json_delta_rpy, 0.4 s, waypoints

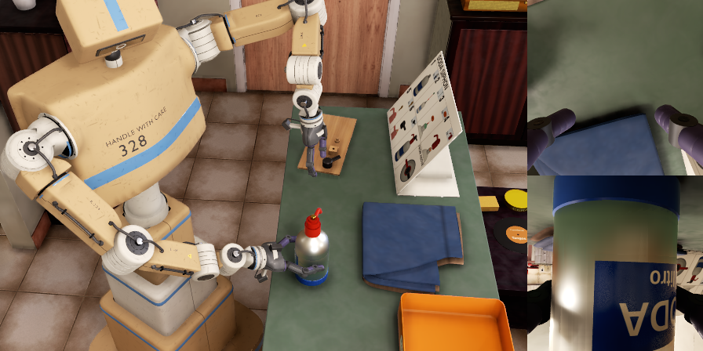R 483 134 81, 51 79 -34, -84 54 0, 79, tips 0 -49 145, 0 46 146. L 373 333 202, 12 7 -99, -26 97 4, 63, tips 0 40 146, 0 -39 147. Base. Camera 1022 -728 1326, -45 57 -69, 80 60 -4

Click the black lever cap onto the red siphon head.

{"right": {"position": {"x": -0.1, "y": -0.1, "z": 0.1}, "grip": 0.51, "thumb": {"thumb_x": 0.0, "thumb_y": 41.6, "thumb_z": -9.6}, "index": {"index_x": 0.0, "index_y": -56.8, "index_z": -21.0}}, "left": {"position": {"x": -55.0, "y": 101.0, "z": -53.3}, "rotation": {"roll": 1.0, "pitch": -5.0, "yaw": 24.1}, "thumb": {"thumb_x": 0.0, "thumb_y": 0.2, "thumb_z": 0.0}, "index": {"index_x": 0.0, "index_y": -1.0, "index_z": -0.2}}, "base": {"forward": 0.1, "left": -0.2, "turn_left": 0.0}}
